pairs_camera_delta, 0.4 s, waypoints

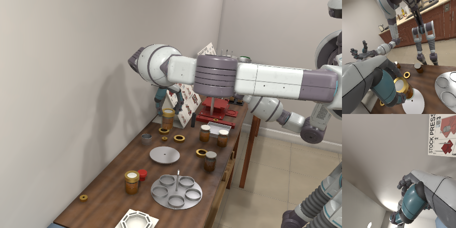R 249 -238 1617, -8 -33 -94, -98 -14 13, 81, tips 21 7 153, 34 108 154, 10 109 154. L -12 -16 1395, -5 90 43, -91 14 -38, 49, tips 21 -24 153, 34 -93 154, 10 -93 154. Base. Camera 862, 7 -90 -43

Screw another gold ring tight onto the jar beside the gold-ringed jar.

R: position x=+2 y=-2 z=+5 rotation rx=-0.3 ry=-0.2 rz=+0.1 grip=+1 thumb thumb_x=+0 thumb_y=+1 thumb_z=+0 middle middle_x=+0 middle_y=+0 middle_z=+0 | L: position x=-96 y=+111 z=+23 rotation rx=+2.0 ry=-27.1 rz=-12.0 grip=-15 thumb thumb_x=+5 thumb_y=-35 thumb_z=-9 index index_x=-2 index_y=+17 index_z=-4 middle middle_x=+0 middle_y=+15 middle_z=-4 | base forward=+0 left=+0 turn_left=+0.0
